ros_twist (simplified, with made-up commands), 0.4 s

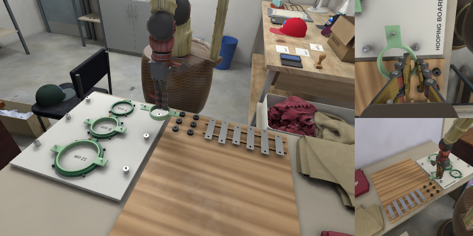R 352 199 101, 0 2 -100, -94 -35 0, 12. Base. Camera 832 615 559, -62 -45 -64, -61 79 4

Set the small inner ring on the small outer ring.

twist: {linear: {x: 0.039, y: -0.261, z: -0.014}, angular: {x: 0.00, y: 0.00, z: 0.00}}
gripper: {position: 0.000}
cmd_vel: {linear: {x: 0.000, y: 0.000}, angular: {z: 0.000}}
